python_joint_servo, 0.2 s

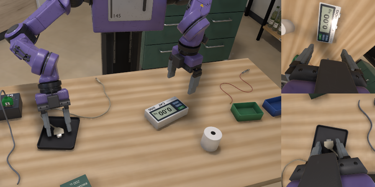R joints 49 50 140 91 30 88 170, 652 -315 22, 53 9 -84, 19 -98 1, 50. L joints 136 3 29 74 0 -79 -14, 577 99 117, 0 0 -100, -91 -41 0, 94. Torso joints 674. Camera 1249 -222 667, -74 20 -65, 20 98 7
right.servo_j([0.859, 0.869, 2.436, 1.584, 0.517, 1.532, 2.967])
right.gripper.move(0.050)
left.servo_j([2.368, 0.045, 0.500, 1.298, -0.008, -1.387, -0.252])
left.gripper.move(0.094)
torso.move(0.674)

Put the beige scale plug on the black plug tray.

right.servo_j([0.869, 0.873, 2.435, 1.592, 0.517, 1.546, 2.966])
